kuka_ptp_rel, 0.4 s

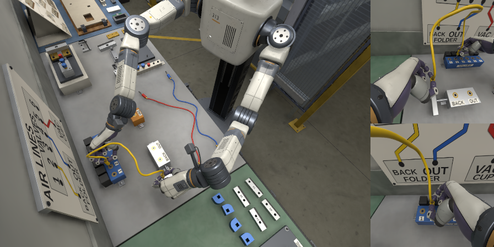R joints 89 4 -111 46 -123 37 -64, 825 6 92, 37 52 -77, 83 -55 2, 3, tips 17 34 106, 18 58 109, 6 45 62, -10 43 55, -22 42 51. L joints 53 11 4 62 46 -83 3, 727 196 110, -8 -63 -77, -99 13 0, 3, tips 18 -34 107, 18 -57 109, 6 -45 62, -10 -42 56, -22 -42 51. Torso joints 670. Base. Camera 854 380 842, -41 -31 -86, -65 76 4

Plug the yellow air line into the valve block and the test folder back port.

R: PTP_REL {A1 -0.29, A2 -0.10, A3 -0.07, A4 -0.26, A5 -0.19, A6 -0.23, A7 0.11}
R: GRIP(0.0)
L: GRIP(0.0)
